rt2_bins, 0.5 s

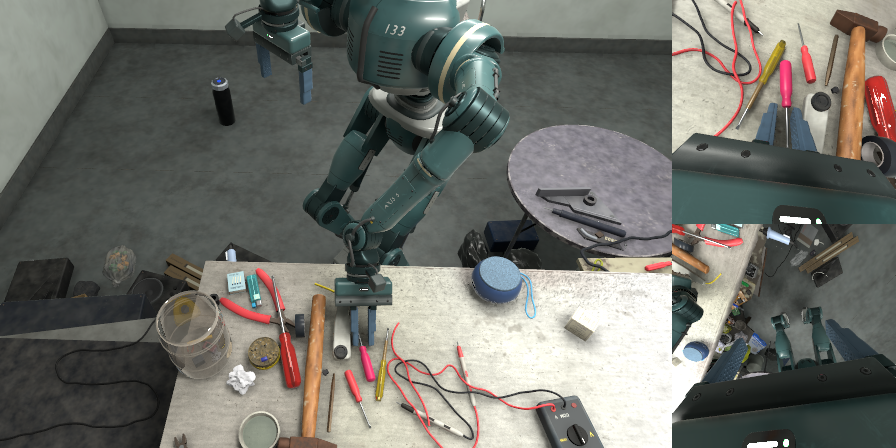R 414 40 1153, 0 0 -100, 0 -100 0, 110. L 557 417 816, 46 52 -72, 75 -66 1, 20. Camera 898 690 1699, -44 -46 -77, -73 69 1

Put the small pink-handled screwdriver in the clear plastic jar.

0 128 128 128 128 128 128 0 118 118 129 128 128 128 209
